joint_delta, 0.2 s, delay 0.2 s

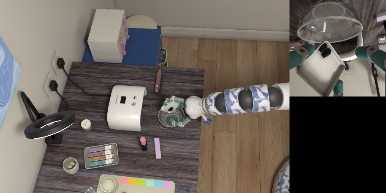R joints -19 4 -2 23 -31 -19 -20, 833 -60 100, 80 -12 -58, 48 72 50, 73, tips 0 -49 147, 34 20 146, -39 24 147. Torso joints 700. Camera 732 661 1382, 15 -51 -85, -99 -14 -9

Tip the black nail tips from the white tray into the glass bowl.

R416492530483326530567498t500502500i502501501m502496500
